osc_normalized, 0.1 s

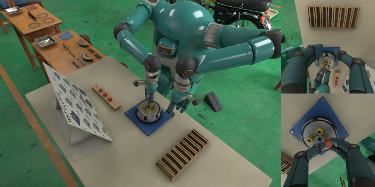R 404 161 110, -4 -6 -100, -57 -82 7, 10, tips 0 -15 144, 12 13 146, -12 12 146. L 427 347 205, -1 1 -100, 100 -1 -1, 27, tips 0 23 145, 12 -22 146, -12 -22 146. Base. Camera 882 630 848, -46 -52 -72, -76 65 1

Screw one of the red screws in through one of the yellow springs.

[0.003, -0.002, -0.002, 0.007, 0.001, -0.340, 1.00, 0.000, 0.000, 0.000, 0.000, 0.000, 0.000, 0.000, 0.000, 0.000, 0.000, 0.000, 0.000, 0.000, 0.000, 0.000, 0.56, 0.000, 0.000, 0.000, 0.000, 0.000, 0.000, 0.000, 0.000, 0.000, 0.000, 0.000, 0.000]
